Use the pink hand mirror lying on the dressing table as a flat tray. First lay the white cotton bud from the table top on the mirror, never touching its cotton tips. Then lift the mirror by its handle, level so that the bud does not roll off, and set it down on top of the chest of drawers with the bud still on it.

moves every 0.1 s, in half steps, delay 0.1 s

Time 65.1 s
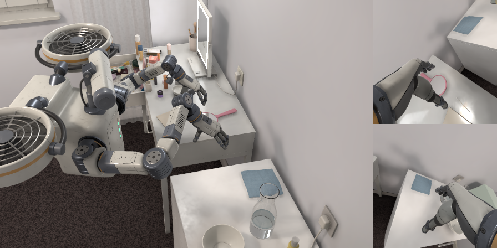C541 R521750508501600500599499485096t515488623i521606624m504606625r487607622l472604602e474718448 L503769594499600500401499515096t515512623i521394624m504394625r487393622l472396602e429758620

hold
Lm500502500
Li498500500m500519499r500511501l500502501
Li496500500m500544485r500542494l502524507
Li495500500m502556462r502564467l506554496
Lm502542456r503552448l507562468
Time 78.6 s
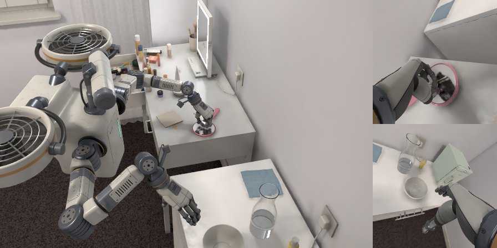C541 R493749425500600500592500460096t515488623i521606624m504606625r487607622l472604602e418728399 L518813597499600500415500552000t517462606i519449608m507455565r490457557l478459552e435754621

hold
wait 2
Lt500499499i500501499
Lt500501500i500499500
Lt500503500i500497500
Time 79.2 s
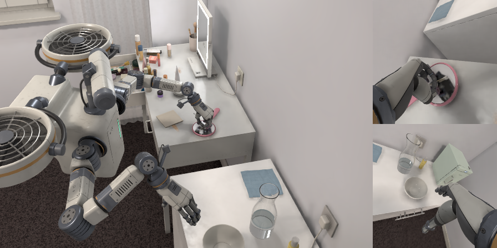C541 R493749425500600500592500460096t515488623i521606624m504606625r487607622l472604602e418728399 L518813597499600500415500553000t517462606i519448608m507455565r490457557l478459552e435754621

Lt500506500i499491500m500500501r500500501l500500501
Lt499516501i497481500m500501505r500500503l500501504
Lt500512500i498483500m500501507r500502506l500501503
Lt500509501m500501507
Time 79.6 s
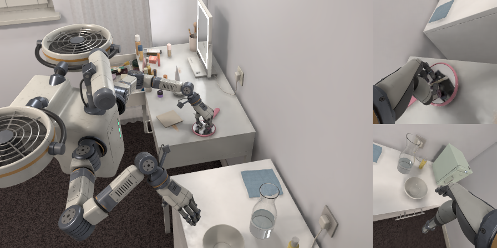C541 R493749425500600500592500460096t515488623i521606624m504606625r487607622l472604602e418728399 L518813597499600500415500553016t517475607i517432608m507456569r490458560l478460555e435754621

Lt500503500m500500505r499500503l501502503
Lr500500502
L500498500r500500502l501501503
L500488500
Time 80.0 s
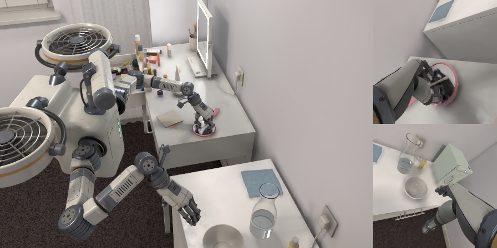C541 R493749425500600500592500460096t515488623i521606624m504606625r487607622l472604602e418728399 L518813597499600500415500553020t517477607i517428608m507456574r490459564l479462558e435754621

L499474502r500501501
L507466517501496498500r500501501l500499501
L518466535503490497500
L528480560504482493500r500500501
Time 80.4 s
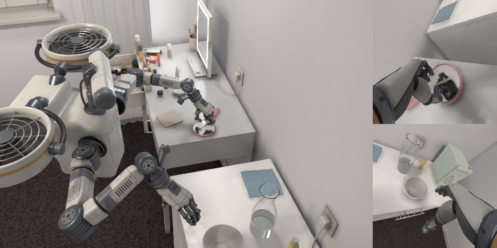C541 R493749425500600500592500460096t515488623i521606624m504606625r487607622l472604602e418728399 L520807601501600501413500549020t517477607i517428608m507456574r490460566l479461559e435751622

L538496576505478491500
L534512568504482493500
L525522551504486495500
L514528528503492497500
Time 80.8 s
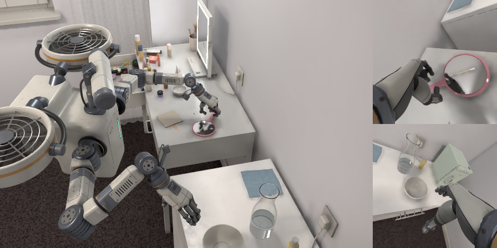C541 R493749425500600500592500460096t515488623i521606624m504606625r487607622l472604602e418728399 L527808615505600504407503537020t517477607i517428608m507456574r490460566l479461559e438753621

L505528510
L500518500
hold
L500500500
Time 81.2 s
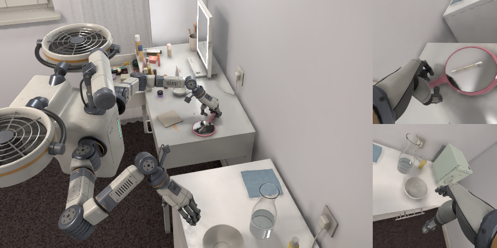C541 R493749425500600500592500460096t515488623i521606624m504606625r487607622l472604602e418728399 L528812616506600505407504536020t517477607i517428608m507456574r490460566l479461559e438756620

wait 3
L500502500
L502506501
L502508501
L502508501502502501500
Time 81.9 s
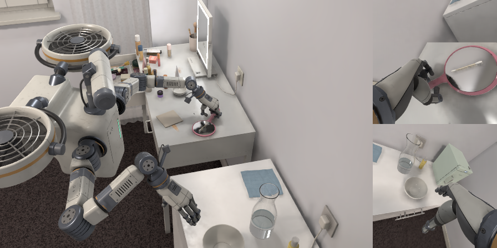C541 R493749425500600500592500460096t515488623i521606624m504606625r487607622l472604602e418728399 L528813616506600505407504536020t517477607i517428608m507456574r490460566l479461559e438756620

L502510501
L502510501499500502500
L500510500
L500510500500500500500
